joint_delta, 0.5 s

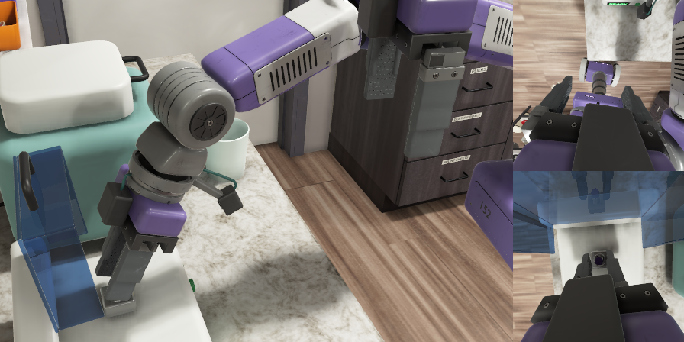R joints -18 68 -1 43 -23 49 9, 701 23 124, 44 13 -89, 28 -96 0, 30. L joints -28 19 -2 82 -17 88 28, 421 83 348, 0 0 -100, 0 -100 0, 94. Torso joints 286. Camera 636 520 607, -15 -81 -57, -98 18 2

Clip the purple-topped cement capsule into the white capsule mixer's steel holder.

R491468498531500504506506 L500499500501500500500500
